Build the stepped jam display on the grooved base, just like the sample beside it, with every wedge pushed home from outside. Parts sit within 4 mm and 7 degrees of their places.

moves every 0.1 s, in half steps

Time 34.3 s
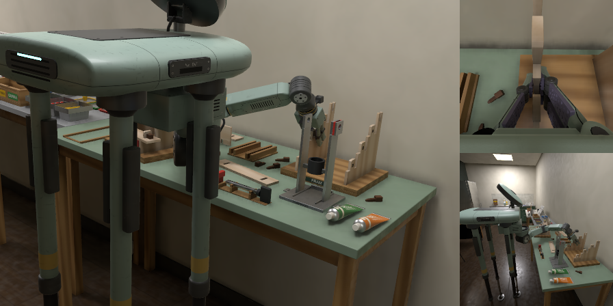C518 R581620679540577551578500438009e473603666

R497506500499500496510
R499504501500500497509
R500502500
hold
R497496497
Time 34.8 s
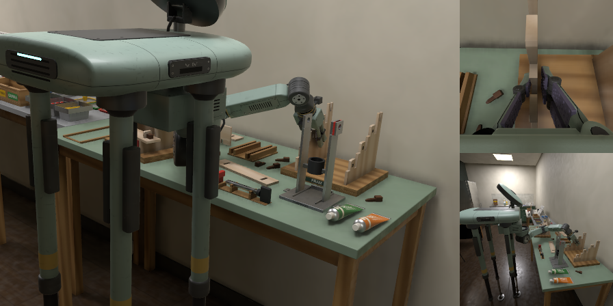C518 R581621679541576550578499438018e472604666

R488478487
R479458473
R472444463
R471442462
R474446465
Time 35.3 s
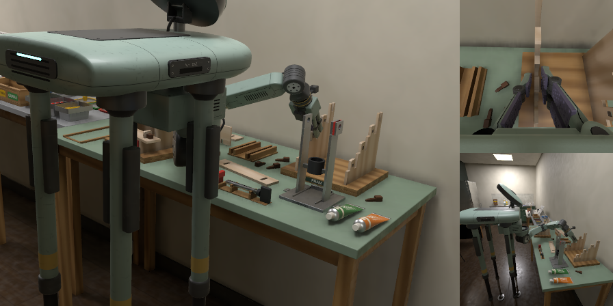C518 R575609672541576550578499438018e470598666

R478454469e492462497
R485470481e489466497
hold
hold
hold
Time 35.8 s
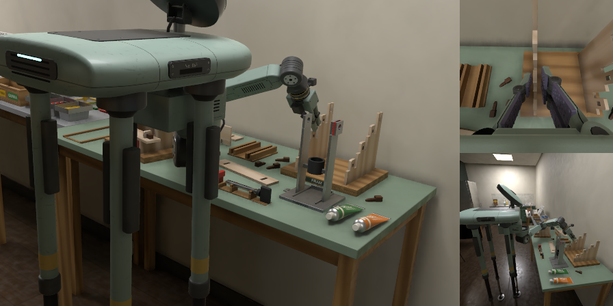C518 R572604668541576550578499438018e469593665

hold
hold
hold
R488494495490490498500e492480497
R475490490482482498509e481464493
